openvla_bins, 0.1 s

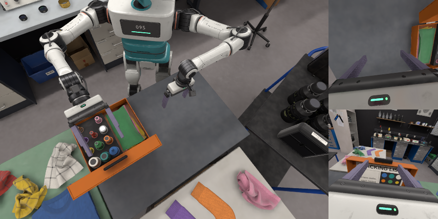R -207 121 601, 51 86 -5, -84 48 -24, 110. L 55 -51 932, -16 45 88, -83 42 -37, 128. Base. Camera 1849, 5 -38 -92

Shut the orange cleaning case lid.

131 134 127 128 128 127 213 128 128 128 128 128 128 255 128 128 128
